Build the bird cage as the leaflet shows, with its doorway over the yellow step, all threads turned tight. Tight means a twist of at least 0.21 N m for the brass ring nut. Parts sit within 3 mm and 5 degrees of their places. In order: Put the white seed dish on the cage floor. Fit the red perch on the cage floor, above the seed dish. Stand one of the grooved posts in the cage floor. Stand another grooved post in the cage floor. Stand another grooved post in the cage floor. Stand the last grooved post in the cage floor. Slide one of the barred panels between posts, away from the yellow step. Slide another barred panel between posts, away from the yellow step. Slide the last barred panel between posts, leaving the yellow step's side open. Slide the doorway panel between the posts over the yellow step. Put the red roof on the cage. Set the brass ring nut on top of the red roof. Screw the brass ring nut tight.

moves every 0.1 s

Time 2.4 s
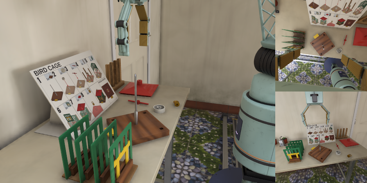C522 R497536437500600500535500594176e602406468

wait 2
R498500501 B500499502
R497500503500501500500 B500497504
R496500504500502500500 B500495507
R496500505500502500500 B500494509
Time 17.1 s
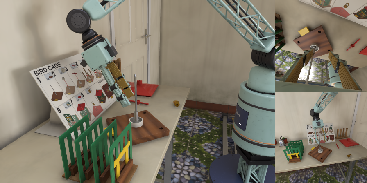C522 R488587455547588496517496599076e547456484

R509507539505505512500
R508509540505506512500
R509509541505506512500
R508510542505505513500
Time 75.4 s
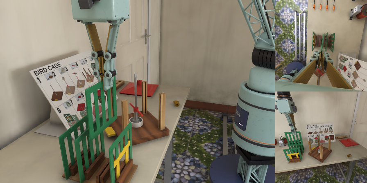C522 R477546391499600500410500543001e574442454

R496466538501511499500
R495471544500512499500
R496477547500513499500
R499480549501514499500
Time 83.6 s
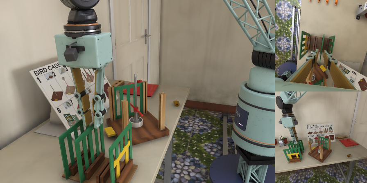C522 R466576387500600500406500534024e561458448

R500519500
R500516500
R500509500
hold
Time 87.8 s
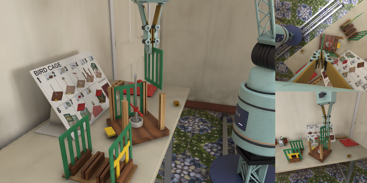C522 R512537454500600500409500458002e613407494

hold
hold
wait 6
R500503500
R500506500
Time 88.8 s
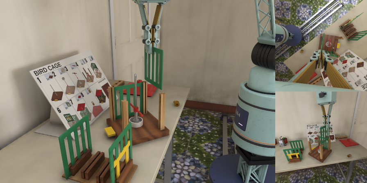C522 R512537454500600500409500458002e614407494

R500508500
R500508500
R500508500
R501510500
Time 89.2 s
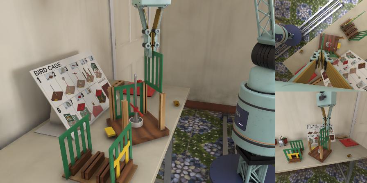C522 R512541454500600500409500458002e612408494

R501515500
R500522500
R499531500
R499539500
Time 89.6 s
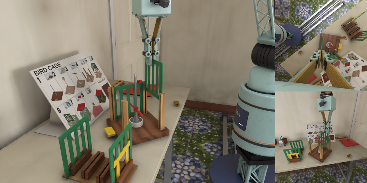C522 R512550454500600500409500458002e608410492

R500542500
R500541500
R500538500
R500533500
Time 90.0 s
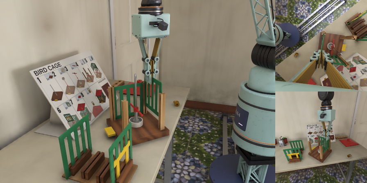C522 R512568454500600500409500458002e600414489

R500524500
R500514500
R501509500
R500507500
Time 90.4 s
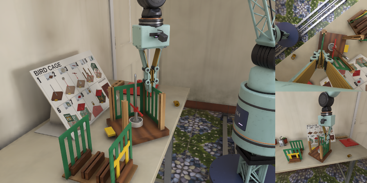C522 R512576454500600500409500458002e596416488

R500504500
R500502500
hold
hold
R500502500500500500518
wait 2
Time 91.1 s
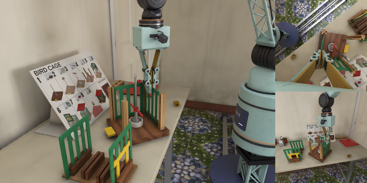C522 R512577454500600500409500458007e596416487

hold
hold
hold
R500494500
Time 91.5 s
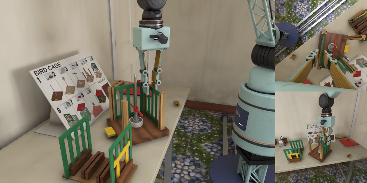C522 R512577454500600500409500458024e596416487

R500484500
R500472500
R500464500
R498458498500501499500
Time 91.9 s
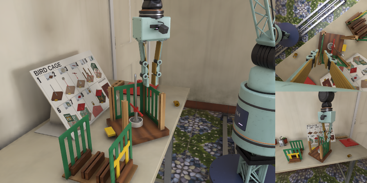C522 R512567454499600500409499458024e602413490

R495453495500503499500
R489455488501505499500
R482459480501507499500
R474473472500510499500
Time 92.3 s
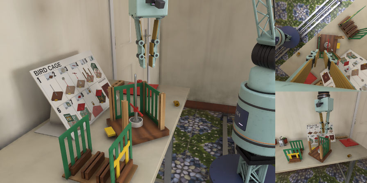C522 R507547449500600500406500465024e606411490

R469489466500512499500
R465502462500513500500
R464510461500513500500
R466514462499513501500
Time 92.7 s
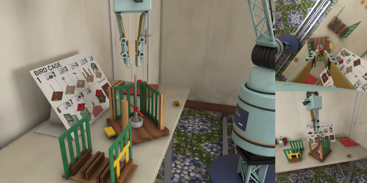C522 R493545434501600501401502483024e592420480

R466517462499514501500
R466519463499513501500
R466520463499513502500
R467520463499513502500
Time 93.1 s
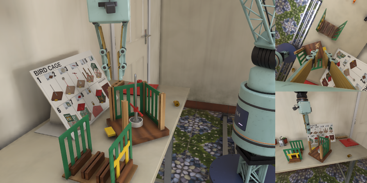C522 R479552418502600501400502503024e578433469

R466520463499513502500
R465522463499512502500
R466521463498512502500
R469521465498512502500
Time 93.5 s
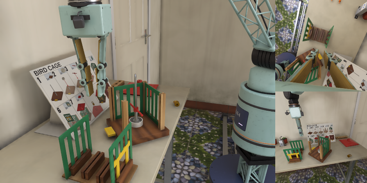C522 R464559403502600501402501522024e564449458

R471521469499511502500
R478520475499508502500
R487519485499505502500
R494513493
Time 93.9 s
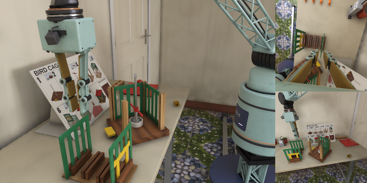C522 R455567393501600501406501534024e555464450

R497508497498501501500
hold
hold
R500500499500500501500
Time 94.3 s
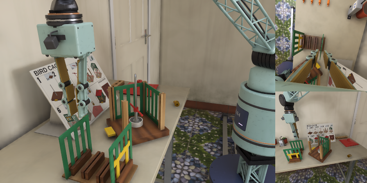C522 R454569392501600500406501535024e554464450

hold
hold
R500509500
R501517499
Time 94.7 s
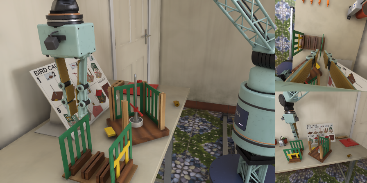C522 R454570392500600500406500535024e554464450

R500522499500499500500
R500520500
R500519500
R501517500
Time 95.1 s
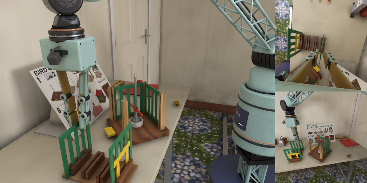C522 R454579392500600500406500534024e553466449

R500510500
hold
R500499500
hold
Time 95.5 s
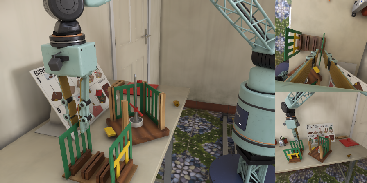C522 R454582392500600500406500534024e553467449

R500500500500500500476
hold
hold
hold
hold
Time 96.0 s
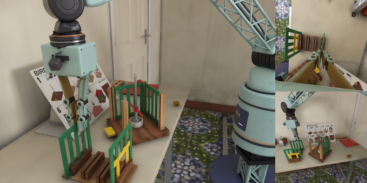C522 R454582392500600500406500534002e553467449

hold
R500498500
R500490500
R500480500
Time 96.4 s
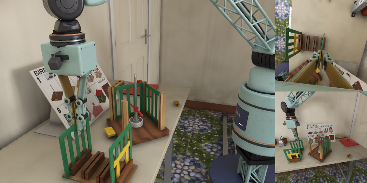C522 R454580392500600500406500534002e553466449

R502473500500501500500
R506471501500502500500
R516469503500506500500
R527466505500510500500
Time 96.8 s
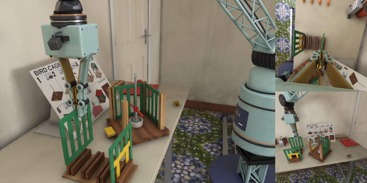C522 R457568392500600500408500539001e558460451

R534465507500513499500
R537464509501514499500
R539465510501514498500
R540466511501515498500
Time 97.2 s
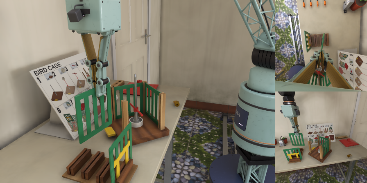C522 R473553396498600500417499556001e572442457

R538468515500515498500
R538470519500515498500
R538474525501516498500
R537478530501516498500
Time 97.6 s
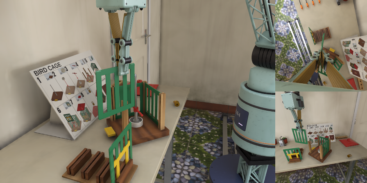C522 R490540403498600499433499574001e588427466

R534483535501515498500
R532487539501514497500
R528491538501514497500
R524494534501512498500
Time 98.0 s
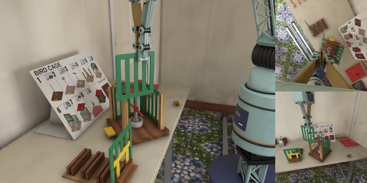C522 R504535419499600499451500587001e602415477

R517501524501508498500
R510508514502505499500
R503509506
R501504503
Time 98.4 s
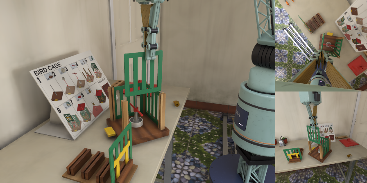C522 R509536426499600500458500591001e607412481

hold
R500500500
hold
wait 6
R500503500
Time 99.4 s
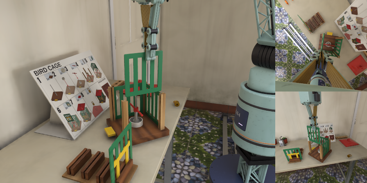C522 R509537426500600500458500591001e607413481

R500506499
R500508499500501500500
R500508500
R500508500499500500500
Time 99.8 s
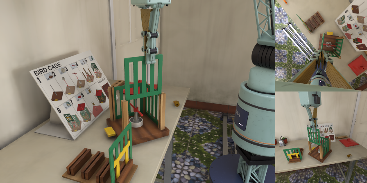C522 R509540426500600500459500591001e606413481

R500509500
R500515500
R500522500
R500531500
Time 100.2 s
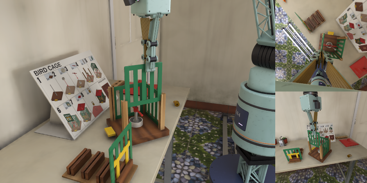C522 R509548426500600500459500591001e603414480

R500537500
R499542500
R500542501
R500538500
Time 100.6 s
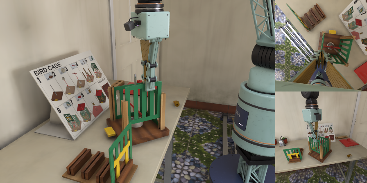C522 R509566426501600500459500591001e597418476

R500534500
R501525500
R501516500
R500510500
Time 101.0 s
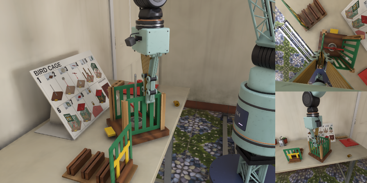C522 R509575426500600500459500591001e593422474

R500507500
R500504500
hold
hold
R500502500500500499518
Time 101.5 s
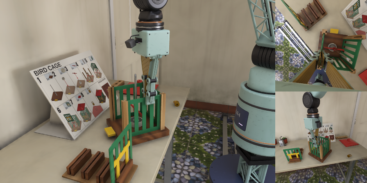C522 R509577426500600500459500591001e592422473

hold
R500502500500500500500
hold
hold
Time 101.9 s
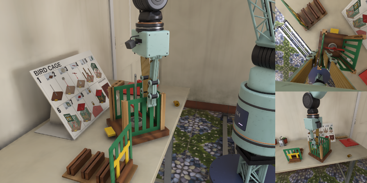C522 R510578426500600500459500591024e592422473

hold
R500494500
R500484500
R500472500
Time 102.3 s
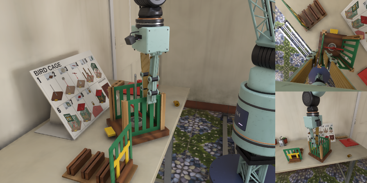C522 R509574426500600500459500591024e593421474

R499463499500499500500
R496460492500496499500
R492461480500491499500
R486473467501485500500
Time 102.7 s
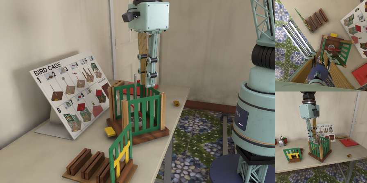C522 R507556421500600499450501587024e598418476

R483490457501480500500
R480506452500477500500
R480515452500477500500
R480517452499478500500
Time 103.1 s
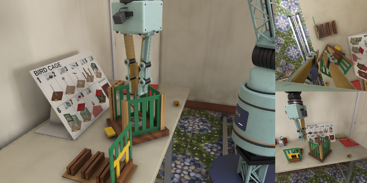C522 R499558401501600501425500566024e590427464

R480518451499478500500
R481518455499479501500
R484518458498480501500
R487517468498485501500
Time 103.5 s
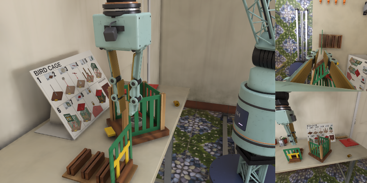C522 R491565382502600501409501541024e580440450

R492517481498491501500
R496513491498496502500
R498508496498498502500
R500503498
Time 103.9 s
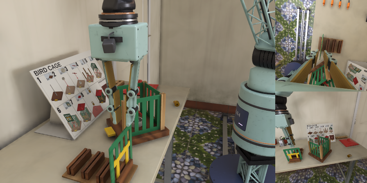C522 R489569379500600501406500535024e577444446

hold
hold
hold
R501509500
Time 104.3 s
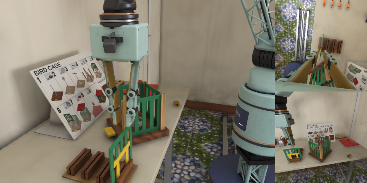C522 R489569379500600500406500535024e577444446

R501517499
R500522498
R500520499
R500519500
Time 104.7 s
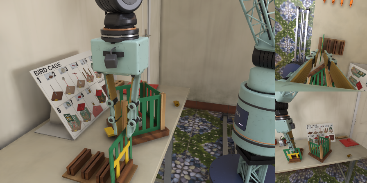C522 R490577378500600500406500535024e575446445

R500517500
R500509500
R500502500
hold
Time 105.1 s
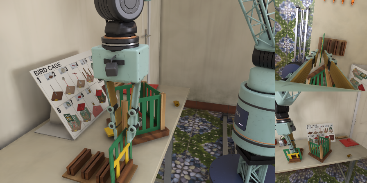C522 R490582378500600500406500535024e574448444

hold
R500500500500499500476
hold
hold
hold
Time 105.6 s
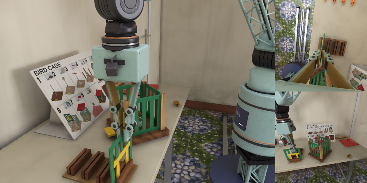C522 R490582378500600500406500534002e574448444

hold
hold
R500498500
R500489500
R500479500500501500500
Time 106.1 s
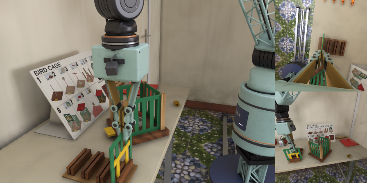C522 R489580378500600500406500534002e575447444

R499472502500503500500
R497471505500507499500
R493471510500517499500
R489471515500527500500
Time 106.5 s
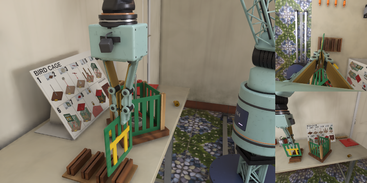C522 R489569380500600500409500542002e577443448

R487473519500532500500
R486474520500533500500
R486474520501533499500
R487474520501533499500
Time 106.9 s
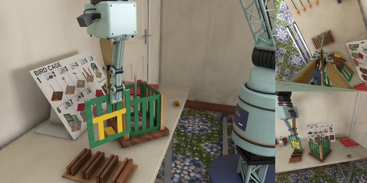C522 R482556389500600499445501583002e576440454

R487476520501533500500
R489477521500533500500
R491478522501533500500
R493479524501533500500
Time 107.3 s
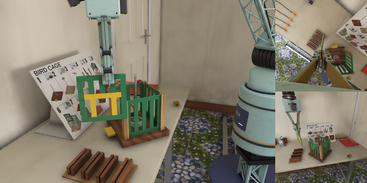C522 R478547397500600499486501599002e576438459

R495481524501533500500
R497483526501533500500
R501486527500533500500
R504488529500533500500
